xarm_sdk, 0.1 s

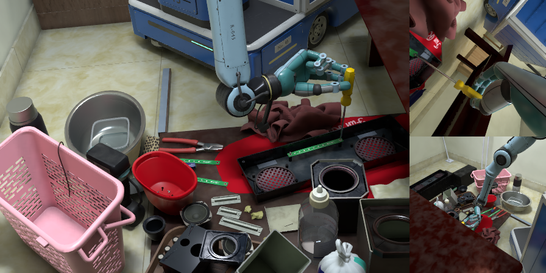R 382 595 225, -48 88 1, -88 -48 -3, 16, tips 18 40 148, 29 74 149, 7 74 150, -12 52 66, -26 49 61. Camera 1322 1164 1002, -50 -58 -65, -70 71 -10
arm.set_servo_cartesian([382.1, 594.6, 224.7, -68.8, 88.1, 49.7])
arm.set_gripper_position(122)
arm.move_thumb(18.2, 39.5, 147.7)
arm.move_index(28.6, 73.9, 149.4)
arm.move_middle(7.1, 73.6, 149.5)
arm.move_ring(-11.9, 51.5, 66.3)
arm.move_little(-26.2, 49.4, 61.0)

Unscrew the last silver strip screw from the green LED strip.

arm.set_servo_cartesian([381.4, 593.5, 224.4, -75.3, 88.2, 31.7])
arm.set_gripper_position(12)
arm.move_thumb(24.5, 69.8, 135.6)
arm.move_index(25.8, 56.9, 143.3)
arm.move_middle(6.3, 58.1, 142.6)
arm.move_ring(-12.1, 51.8, 66.0)
arm.move_little(-25.3, 48.6, 61.7)
